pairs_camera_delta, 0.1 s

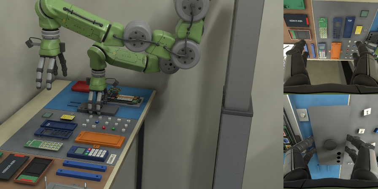R -193 58 1855, -5 93 36, -20 35 -92, 77, tips 18 -48 146, 18 46 147, -18 46 147, -18 -47 146. L -317 -55 1491, -4 93 36, 20 -35 92, 126, tips 18 74 147, 18 -74 147, -18 -74 147, -18 74 147. Base. Camera 1616, 4 -93 -37

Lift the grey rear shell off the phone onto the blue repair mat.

R: position x=+0 y=+1 z=+1 rotation rx=+0.0 ry=+0.1 rz=+0.0 grip=+5 thumb thumb_x=+0 thumb_y=-3 thumb_z=+0 index index_x=+0 index_y=+3 index_z=+0 middle middle_x=+0 middle_y=+2 middle_z=+0 ring ring_x=+0 ring_y=-2 ring_z=+0 | L: position x=-1 y=+0 z=+0 | base forward=+0 left=+0 turn_left=+0.0
